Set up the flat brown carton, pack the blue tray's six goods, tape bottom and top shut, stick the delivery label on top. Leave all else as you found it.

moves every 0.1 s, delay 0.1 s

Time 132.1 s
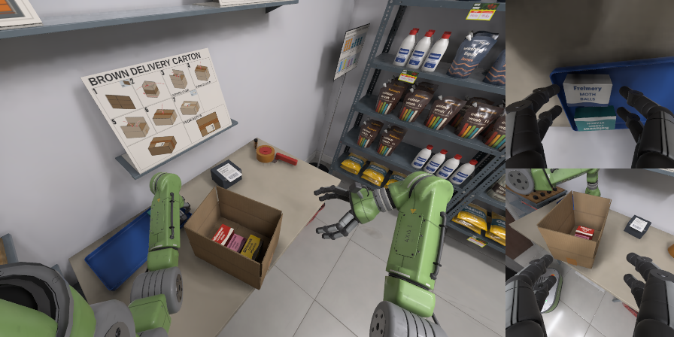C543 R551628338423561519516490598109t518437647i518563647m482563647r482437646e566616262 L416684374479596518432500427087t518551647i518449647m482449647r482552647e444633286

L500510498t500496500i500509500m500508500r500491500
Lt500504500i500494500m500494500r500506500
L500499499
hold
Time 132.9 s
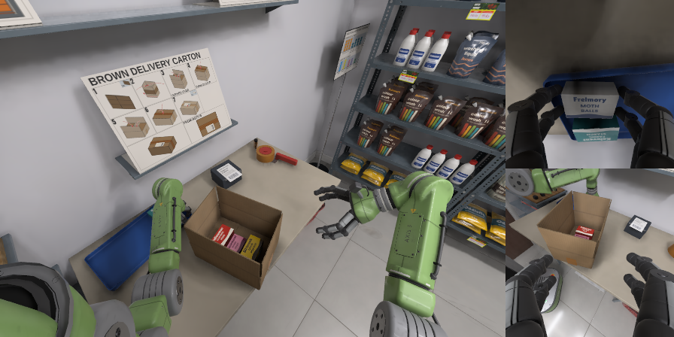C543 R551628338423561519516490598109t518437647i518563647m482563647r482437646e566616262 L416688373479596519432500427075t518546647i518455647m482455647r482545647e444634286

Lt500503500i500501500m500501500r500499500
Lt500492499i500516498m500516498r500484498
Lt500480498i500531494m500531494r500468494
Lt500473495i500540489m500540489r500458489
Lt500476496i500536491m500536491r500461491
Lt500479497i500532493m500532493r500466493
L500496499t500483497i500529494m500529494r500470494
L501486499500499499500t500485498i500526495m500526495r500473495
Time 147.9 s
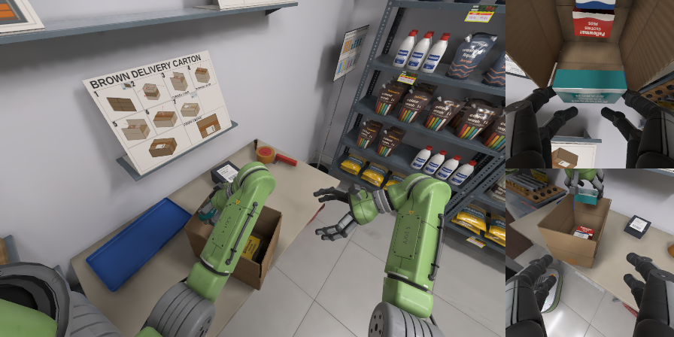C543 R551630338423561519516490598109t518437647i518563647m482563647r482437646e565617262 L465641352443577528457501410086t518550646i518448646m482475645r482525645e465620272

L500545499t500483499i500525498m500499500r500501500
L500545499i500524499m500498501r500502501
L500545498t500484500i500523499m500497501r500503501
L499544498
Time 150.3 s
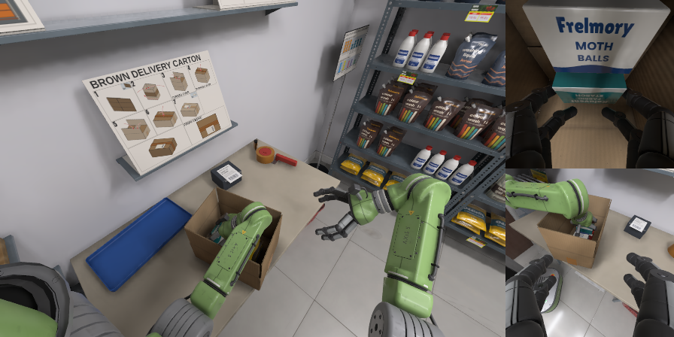C543 R551630338423561519516490598109t518437647i518563647m482563647r482437646e565617262 L465677352443577527457500410092t518553646i518446646m482472645r482528645e462632268

L499495499t500507500i500492500m500486501r500514501
L499490499t500512500i500488500m500475502r500525502
L499477499t500508500i500491500m500475501r500526501
L500464499t500501500i500497500m500483500
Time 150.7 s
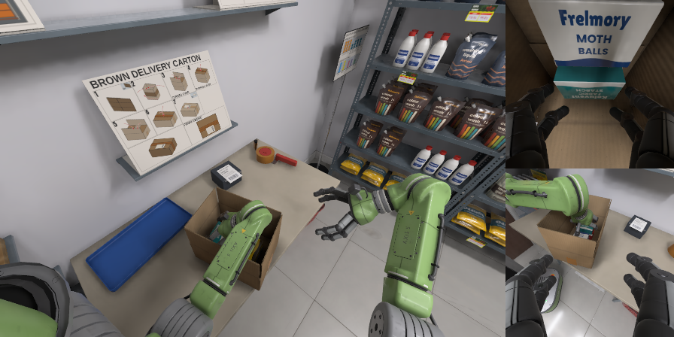C543 R551630338423561519516490598109t518437647i518563647m482563647r482437646e565617262 L465673352443577527457500410113t518564647i518435647m482450647r482550647e462630268

L500456499t501496500i500502500m500492500r500508500
L499455499t501495500i500504500r500503500
L499454499i500504500m500498500
L499454499t500499500i500504500e505488510
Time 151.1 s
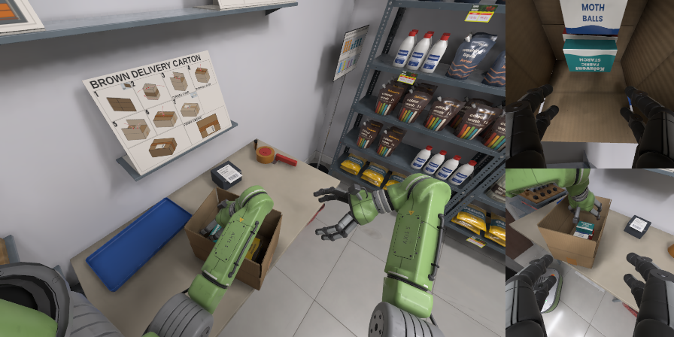C543 R551630338423561519516490598109t518437647i518563647m482563647r482437646e565617262 L465654352443577528457500410104t519559647i518438647m482442647r482558647e463625270

L499455499500500500500i500503500
L499455500501500500500
L499455499503499500500
L499458499504499500500
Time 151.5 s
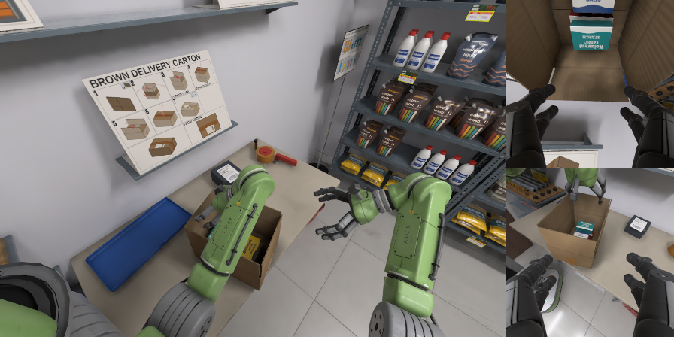C543 R551630338423561519516490598109t518437647i518563647m482563647r482437646e565617262 L465635352443577529457502410102t519559647i518441647m482442647r482558647e465618272

L499474499503500500500
L499490499
hold
L500500499
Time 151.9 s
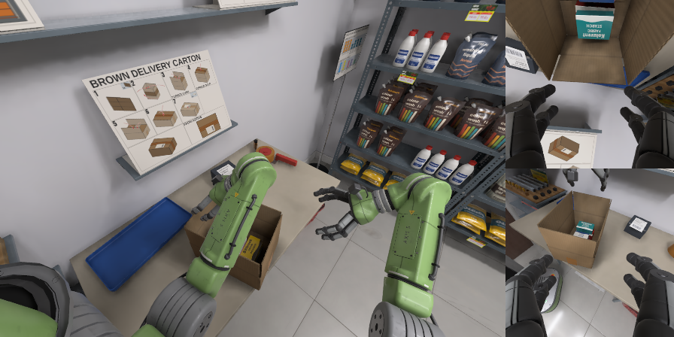C543 R551630338423561519516490598109t518437647i518563647m482563647r482437646e565617262 L465628352443576531457505410102t519559647i518441647m482442647r482558647e466615273

hold
B501497504
B502492510
B503485519
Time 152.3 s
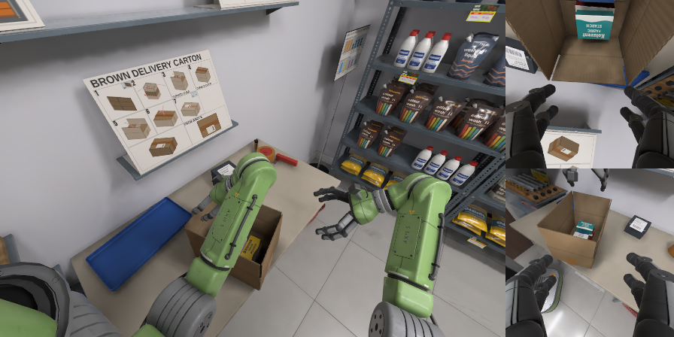C543 R551630338423561519516490598109t518437647i518563647m482563647r482437646e566617262 L466629352443576531457505410102t519559647i518441647m482442647r482558647e467615273

B504479527
B506473534
B508468541
B509463548
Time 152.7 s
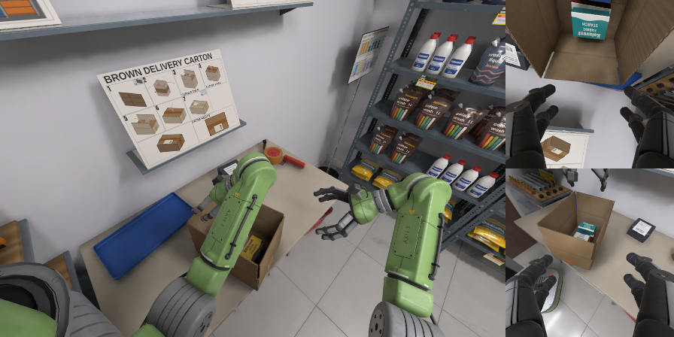C543 R551630339423561519516490598109t518437647i518563647m482563647r482437646e566617262 L466629352443576531457505410102t519559647i518441647m482442647r482558647e466615273

B510458555
B512453561
B513449567
B514446572
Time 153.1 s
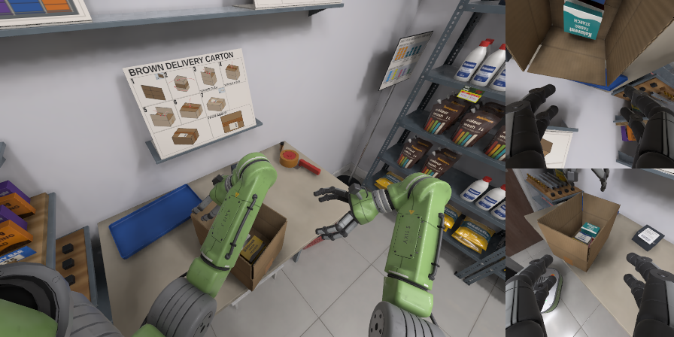C543 R551630339423561519516490598109t518437647i518563647m482563647r482437646e566617262 L466629352443576531457505410102t519559647i518441647m482442647r482558647e466615273

B516442576
B517439580
B517437583
B518436585
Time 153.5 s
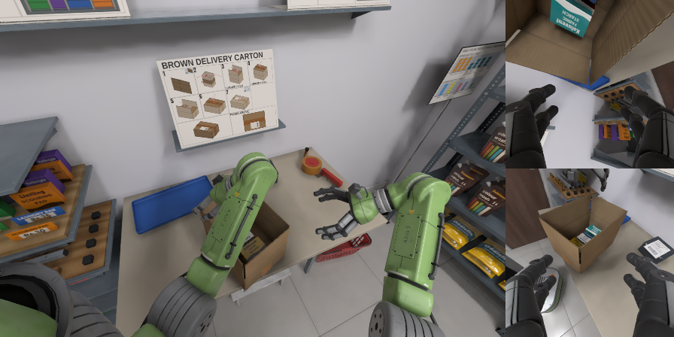C543 R551630339423561519516490598109t518437647i518563647m482563647r482437646e566617263 L465629352443576531457505410102t519559647i518441647m482442647r482558647e466615274

B518435586
B519434587
B519433588
B519434587
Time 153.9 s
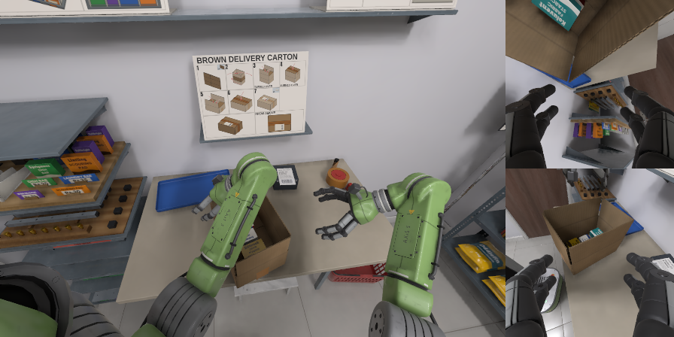C543 R551630339423561519516490598109t518437647i518563647m482563647r482437646e566617263 L465629352443576531457505410102t519559647i518441647m482442647r482558647e466615274

B518435586
B517437583
B516439580
B516442576
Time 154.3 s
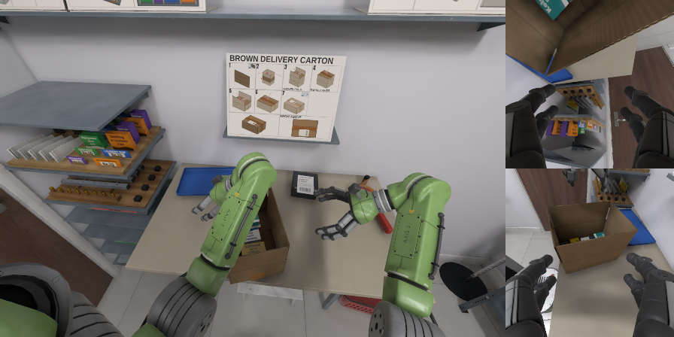C543 R551630339423561519516490598109t518437647i518563647m482563647r482437646e565617263 L465629352443576531457505410102t519559647i518441647m482442647r482558647e465615273

B515444573
B514448568
B512453563
B511457557
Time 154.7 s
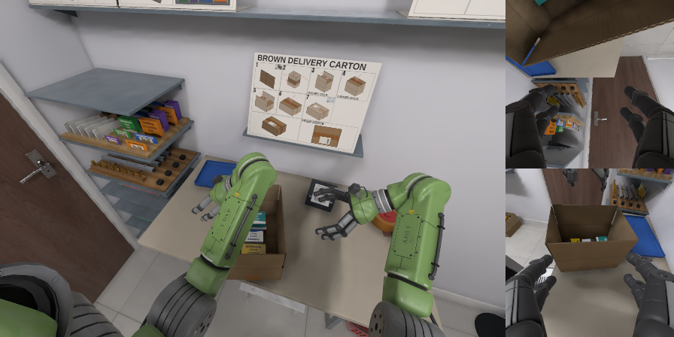C543 R551630339423561519516490598109t518437647i518563647m482563647r482437646e565617262 L465629352443576531457505410102t519559647i518441647m482442647r482558647e465615273

B509462550
B508467543
B506473536
B505478528
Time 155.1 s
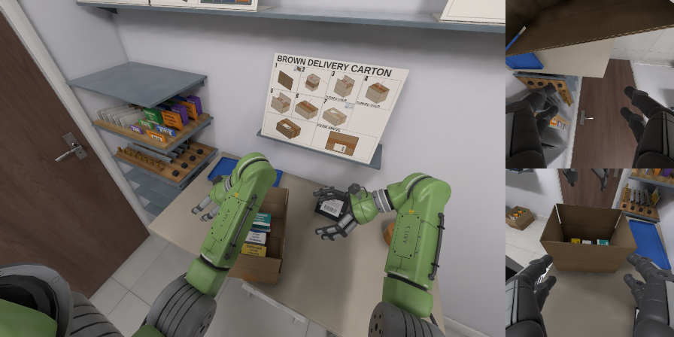C543 R550630338423561519516490598109t518437647i518563647m482563647r482437646e564617262 L465629352443576531457505410102t519559647i518441647m482442647r482558647e465615273

B503484520
B502490513
hold
hold
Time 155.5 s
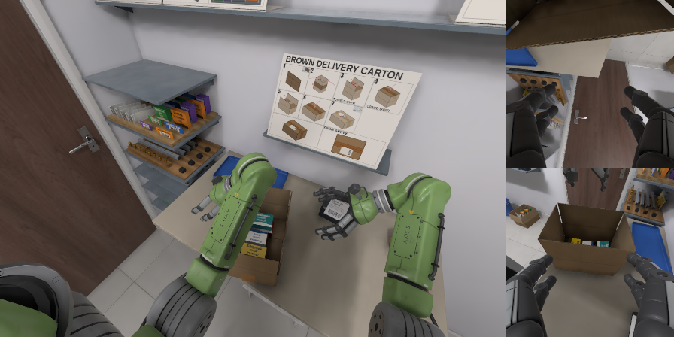C543 R550630338423561519516490598109t518437647i518563647m482563647r482437646e564617262 L465629352443576531457505410102t519559647i518441647m482442647r482558647e465615273

Rt500501500
Rt500513502i500487502m500488502r500514502
Rt500524503i500485502m500485502r500515502
Rt500524502i500485502m500485502r500515502
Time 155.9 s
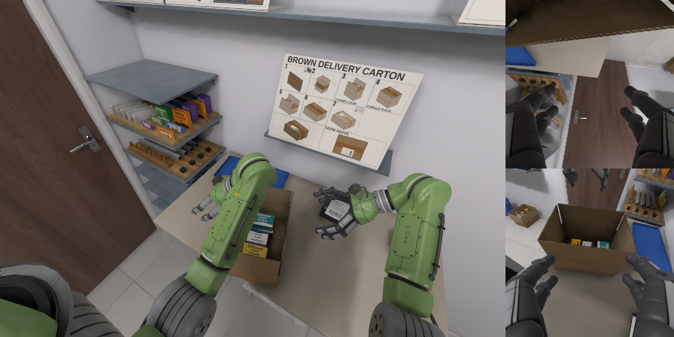C543 R551630338423561519516490598088t518450649i518554648m482554648r482447648e566617262 L466629352443576531457505410102t519559647i518441647m482442647r482558647e466615273

Rt500524500i500485501m500485501r500515501
Rt500523498i500485500m500485500r500515500
Rt500522496i500487499m500488499r500514499
Rt500514497i500491498m500491498r500513499
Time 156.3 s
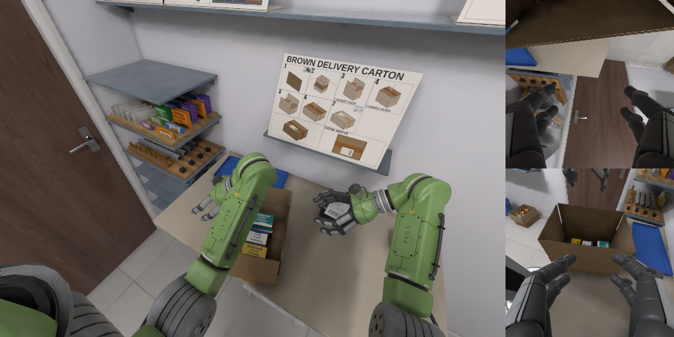C543 R551630338423561519516490598040t518480648i518537649m482537649r482464648e565617262 L465629352443576531457505410102t519559647i518441647m482442647r482558647e465615273

Ri500493498m500494498r500511500
Rt500502500m500495498r500510500
Rr500510500
Rr500510499
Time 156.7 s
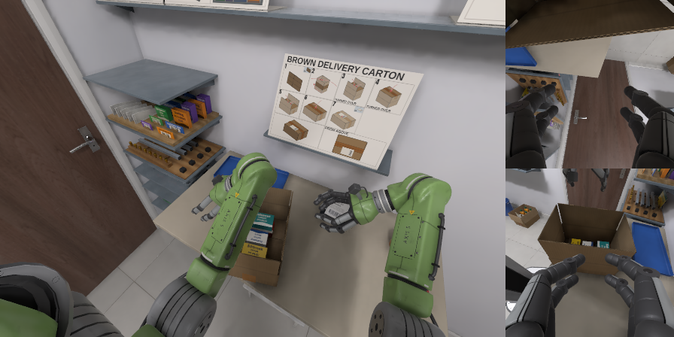C543 R551630338423561519516490598027t518487646i518530647m482530647r482476648e565617262 L465629352443576531457505410102t519559647i518441647m482442647r482558647e466615273

Rr500510499
Rr500508499
hold
hold
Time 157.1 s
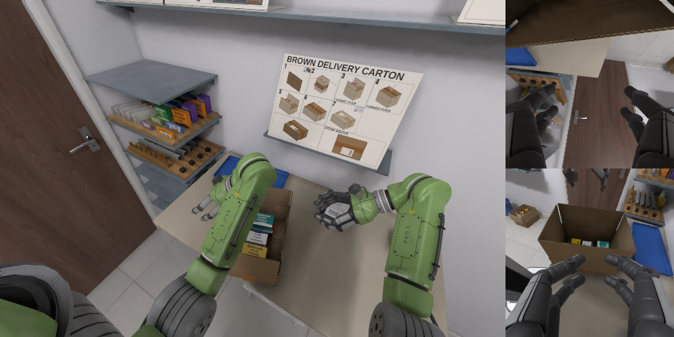C543 R551630338423561519516490598027t518487647i518530647m482530646r482487647e565617262 L465629352443576531457505410102t519559647i518441647m482442647r482558647e466615273

R499499500
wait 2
R499500499
hold
R490498492499502499500t500493500i500491500m500491500r500492500 L494501506500502494500t500495500i500506500m500505500r500494500
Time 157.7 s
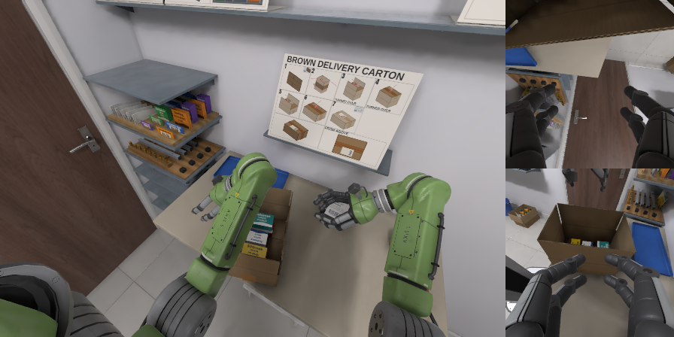C543 R551630339423561519516490598027t518487647i518530647m482530646r482487647e565617262 L465629352443576531457505410102t519559647i518441647m482442647r482558647e466615273

R473495480498506497500 L483504520501505484500t500489500i500511500m500511500r500489500
R460493471497509496500i500492500m500492500 L476505532502508477500t500489500i500512500m500512500r500488500
R454493468497510496500 L475505537503510475500t500492500i500512500m500512500r500488500
R455495469497509497500 L481503540504511474500t500495500i500512500m500512500r500488500
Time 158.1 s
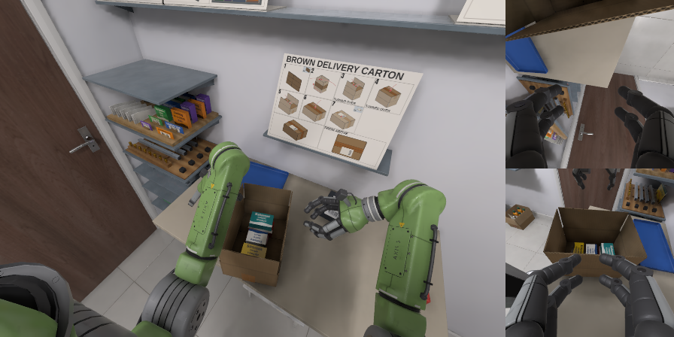C543 R537628329429566525527492596025t518480647i518521647m482521646r482480647e556622250 L459631364469588536452518414078t519547647i518453647m482454647r482546647e460617278

R458498470497508497500e482514467 L488502543504510474500t500496500i500512500m500512500r500488500e488498513
R463502472498507496500 L500500545503509474500t500495500i500512500m500512500r500488500
R467506475501507495500 L513498545502508473500t500493500i500512500m500512500r500488500
R470509480503506493500 L530494541501507473500t500490500i500512500m500512500r500488500
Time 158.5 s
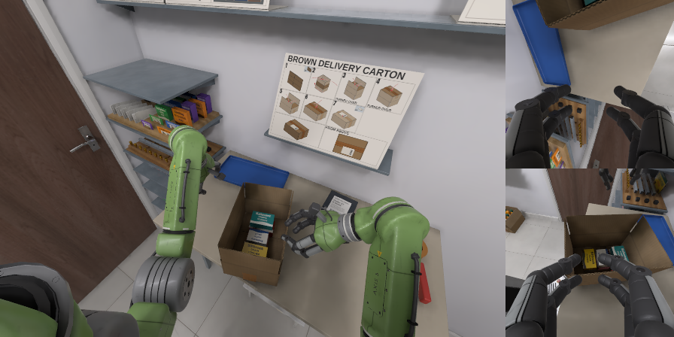C543 R522628319437570532537491592024t518480647i518520647m482520646r482479647e550627235 L460631382508591540452539421058t519541647i518468647m482468647r482532647e453611290

R472512485506504491500 L547493534499506475500t500488500i500512500m500512500r500489500
R470511488508502490500 L559492527499505477500t500488500i500505500m500505500r500495500
R464507490510500491500 L566492522499504479500t500488500i500505500m500505500r500496500
R458505484509497492500 L568496519499502481500t500497500i500506499m500506499r500495499
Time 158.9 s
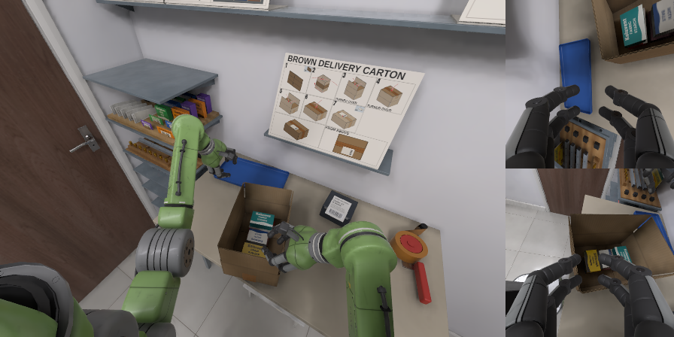C543 R509633314448574543539476589024t518480647i518520647m482520646r482479647e550633227 L483629395539585536461551423033t519526647i518477647m482477647r482522647e455605301

R454504473508494493500 L569502518496500483500t500491497i500518494m500518494r500482494
R455509465506492493500 L567514514492498485500t500496500i500501500m500501500r500499500
R462517465504493492500 L564525507487497488500t500492498i500506498m500506498r500494498
R473524476503495492500 L552534496485498491500t500500502i500491503m500491503r500509503
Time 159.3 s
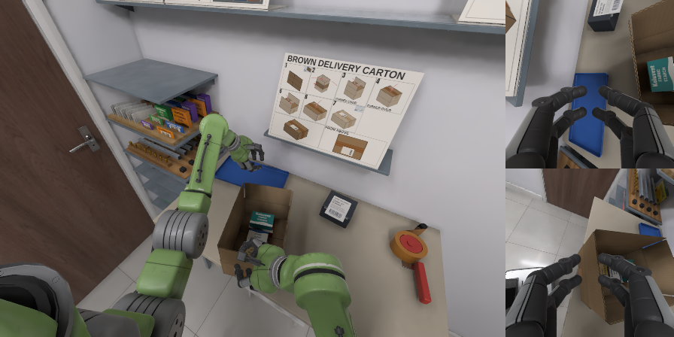C543 R491637302453576545528464589024t518480647i518520647m482520646r482479647e554636223 L510634401555579527473548416018t519519646i518486645m482486645r482514645e462602309

R487526495503498493500 L534535485487499494500t500501501i500494502r500506502
R497524511502500496500 L515531476492500497500
R503519520e498503501 L501524471496500499500t500501500e499527482
R506514526499501499500 L494516468497500501500e497526478
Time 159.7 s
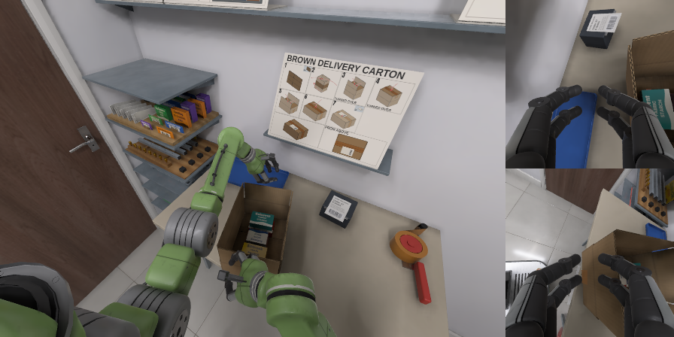C543 R488646305458578547524460588024t518480647i518520647m482520646r482479647e554638223 L518646392559579517476538410024t519520647i518480647m482480647r482520647e464607306

R508509530497501498500 L492512465495500504500
R508506532496501497500 L493508466493499505500r500502500
R509506533494502497500 L493506467492498507500
R509509533494502496500m500503501 L493508469491499508500r500504500
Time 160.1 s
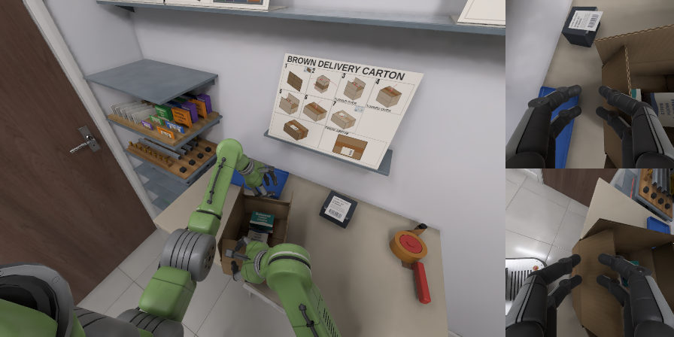C543 R492651318462582542524464590024t518480647i518520647m482516645r482479647e548637232 L515650379553584512475529407024t519520647i518480647m482480647r482517646e464612298

R508514532494502496500m500506502 L494512471490499508500
R507519528494502496500m500509503 L495519474490499508500r500507501
R506523523494502497500m500510503 L495525477491499507500r500508502
R505525518495502497500m500511503 L496529481492500507500r500508502
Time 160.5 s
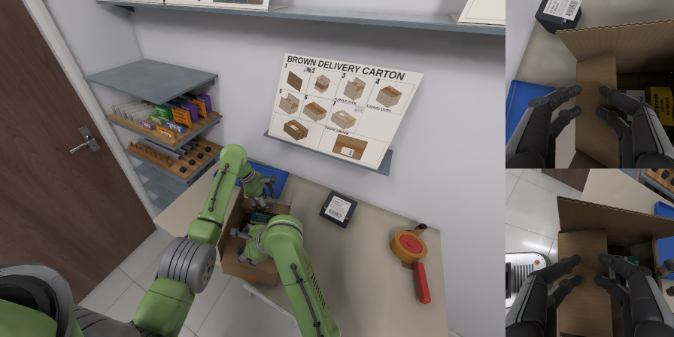C543 R495658330467588535525472593024t518480647i518520647m482516645r482479647e543635243 L512657368543590501474514404024t519520647i518480647m482480647r482516645e465612294

R504525513496501497500m500511503 L497532484493500506500r500509503
R503512502498500500500m500501500 L496518487496500505500r500510503
R503487485502499506500m500497499r500501500 L493491489500499504500r500510503
R505467473505497510500m500496499 L490469490503499503500r500501500
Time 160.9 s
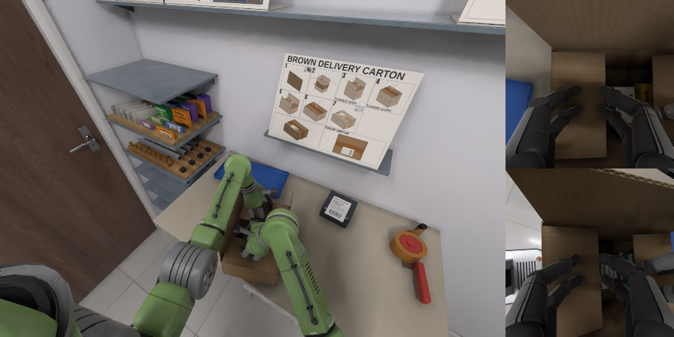C544 R496662330466588533525475593024t518480647i518520647m482523647r482482646e544636243 L510663362536593496474506404024t519520647i518480647m482479647r482524647e465614291

R509459469506496512500r500497501 L490460489505500501500r500498499
R514459473505496514500 L490463488504501498500r500496499
R521461479504496516500m500499500 L490470488503501494500r500496499
R527466487503495517500 L490477490502501492500e489501489
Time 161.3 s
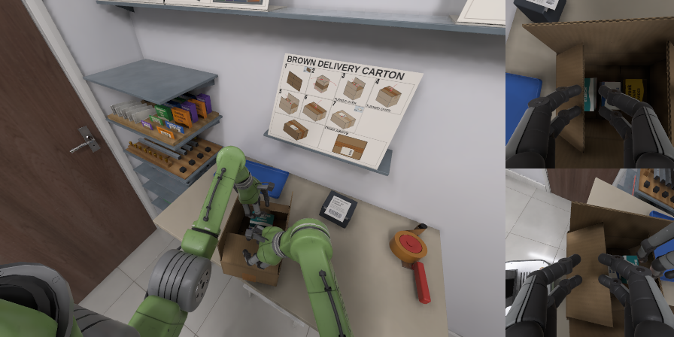C543 R501645321448577537526473593024t518480647i518520647m482521647r482480647e548634233 L506649359539592502474513404025t519520647i518480647m482479647r482522647e462610286

R532471494503495517500 L490482491501501490500
R537479500502495517500 L491485491501502490500
R541487505501496517500 L492488491501502490500
R544495510501496517500 L494489492500502491500e492504494
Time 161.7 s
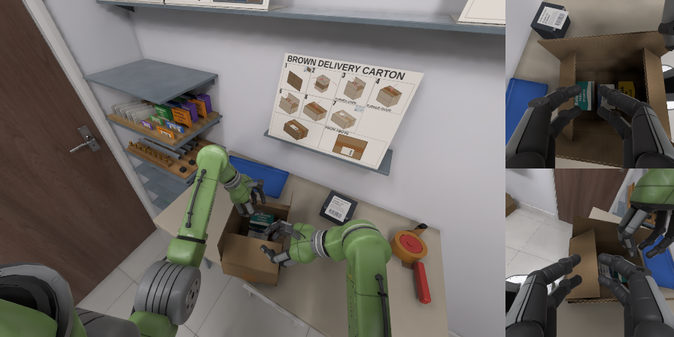C543 R516636320429562535526477594024t518480647i518520647m482520647r482479647e549633231 L502643355551586503474518405025t519520647i518480647m482479647r482521646e458611280

R546500514500496517500 L495489493500502492500e494505497
R537502513500497513500 L496493495500501494500
R520501507
hold
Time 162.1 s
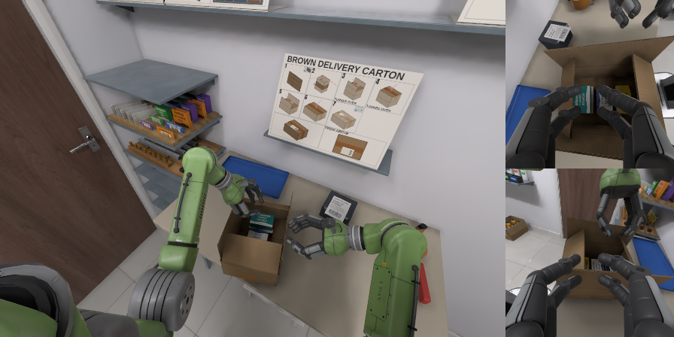C543 R530636325418548532526481595024t518480647i518520647m482520647r482479647e552632238 L501640353558581502475521405025t519520647i518480647m482479647r482521646e455613279

hold
hold
hold
Lt500503500i500497500m500498500r500503500
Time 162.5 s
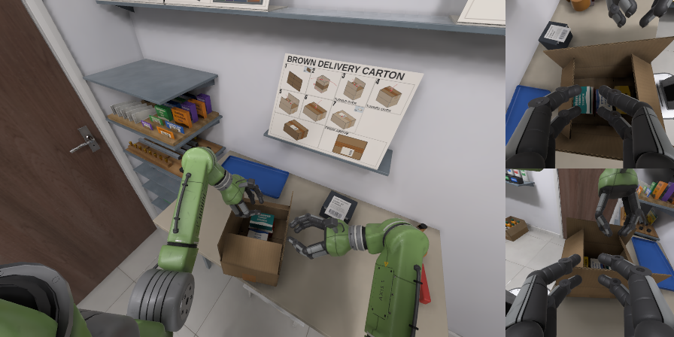C543 R530636325418548532526481595024t518480647i518520647m482520647r482479647e552632238 L501640353558581502475521405025t519520647i518480647m482479647r482521646e456613279

Lt500509500i500491500m500492500r500508500
Lt500514500i500486500m500487500r500514500
L500499499t500516500i500483500m500483500r500517500
Lt500517500i500482500m500482500r500518500
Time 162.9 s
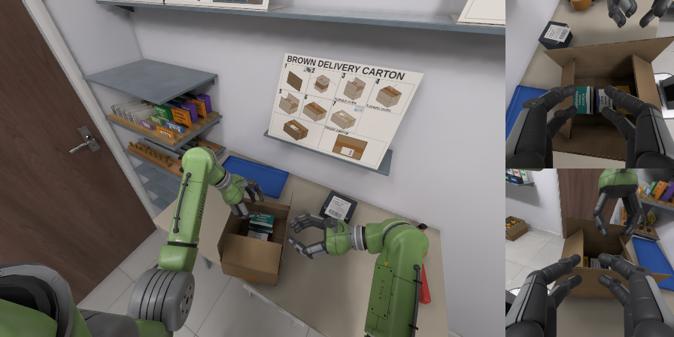C543 R530636325418548532526481595024t518480647i518520647m482520647r482479647e552632238 L501640353558581502475521405051t519534647i518467647m482467647r482533647e455613279

Lt500517500i500481500m500481500r500518500
Lt500518500i500481500m500481500r500519500
Lt500517500i500481499m500481499r500519500
Lt500515500i500482499m500482499r500519500
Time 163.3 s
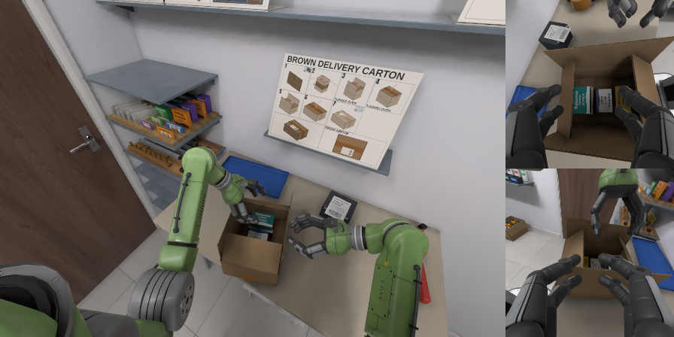C543 R530636325418548532526481595024t518480647i518520647m482520647r482479647e552632238 L501640353558581502475521405096t519556647i518444647m482444647r482556647e456613279

Lt500517499i500482499m500482499r500518499
Lt500517498i500482497m500482497r500518497
Lt500518494i500483493m500483493r500517493
Lt500517491i500483490m500483490r500517490
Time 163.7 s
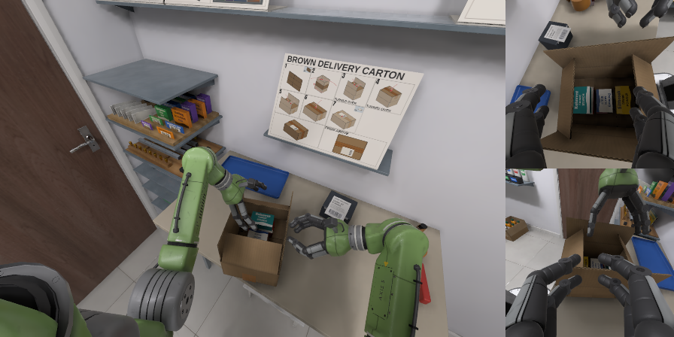C543 R530636325418548532526481595024t518480647i518520647m482520647r482479647e552632238 L501640353558581502475521405126t519578644i518422644m482422644r482578644e455613279

Lt500517488i500482488m500481488r500518488
Lt500516487i500481487m500480487r500519487
R500500499t500499500i500501500m500501500r500499500 Lt500512489i500486491
R505504507498500505500t500493500i500507500m500507500r500494500 L499509496499500505500m500493495
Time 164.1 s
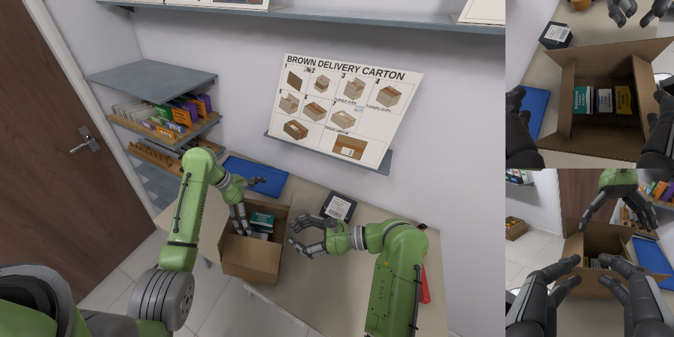C543 R530636325418548532526481595025t518480647i518520647m482520647r482479647e552632238 L501640353558581502475521405126t519598629i518402631m482400630r482599631e455613279

R512509519494499510500t500488500i500512500m500512500r500488500 L497521492498499512500
R516511526492499513500t500484500i500516500m500516500r500484500e510497520 L497531490497498517500e508510496
R517511527493499514500t500483500i500518500m500518500r500482500e517498532 L497534492497498519500e505507499
R512509521494499511500t500486500i500515500m500515500r500485500 L497534493498498517500
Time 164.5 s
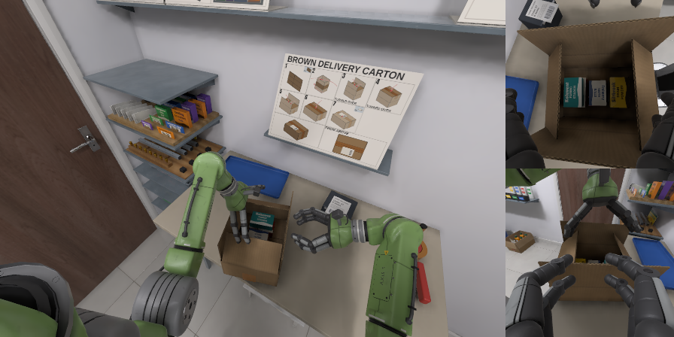C543 R535640334411536527526494596057t518463647i518536647m482536647r482464647e558630249 L499651350540592500473512404126t519600627i518397628m482398629r482600630e458615278

R505505514496500507500t500492500 L497532495498499513500
R497502507498501503500 L496530496498499510500
R493501503 L495530498498500509500r500502498
R491499501500500500500 L495531499498500508500r500502498
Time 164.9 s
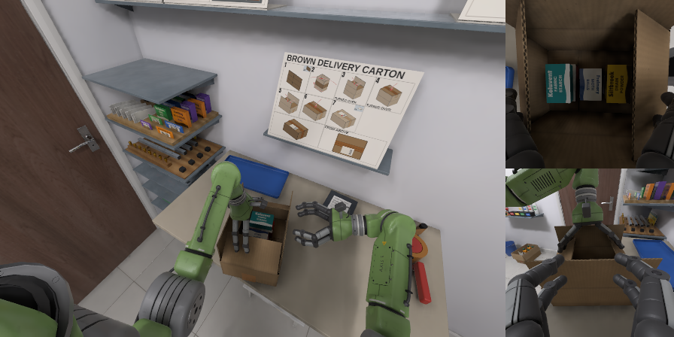C543 R536641339408531525526500597074t518455647i518545647m482545647r482455647e560630254 L497664349525597497473504404126t519600627i518397628m482397628r482601630e460618278

R491500501 L496533500498500507500r500503498
R489500503 L497526500499499505500
R485500504 L498516498
R482501504e497500500 L498510498m500502501e500509499
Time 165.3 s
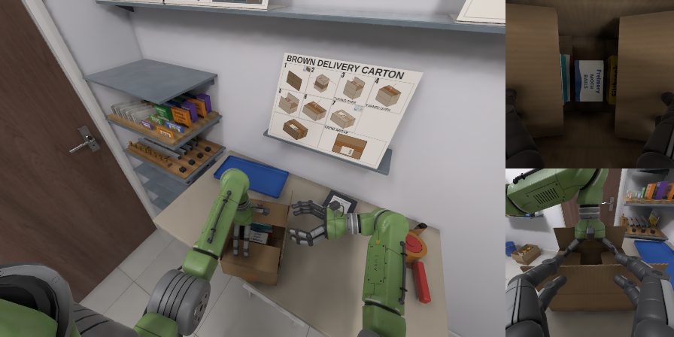C543 R531641340408531525526500597074t518455647i518545647m482545647r482455647e558631254 L496672350517599496474501404126t519600627i518397628m482397628r482604627e461620280

R481502504 Lm500502501
R480504504 L497508497499500499500
R481505504 L497508497r500498501
R481508504
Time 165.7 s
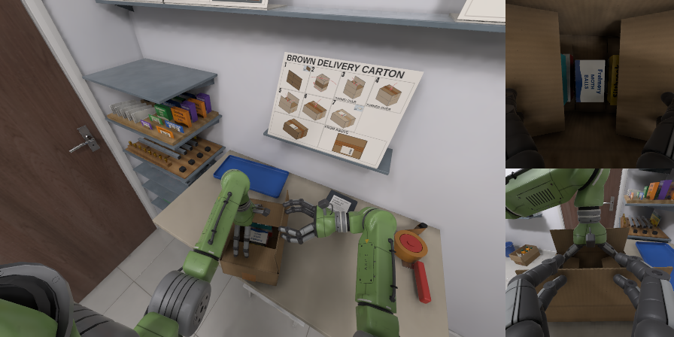C543 R524643342408531525526500597074t518455647i518545647m482546646r482454647e556631254 L496672350517599497473501404126t519600627i518397628m482398629r482604627e461621280

R481511505 Lr500498502
R480515507 Lr500498501
R480520509
R484523514r500501500 Lr500497502
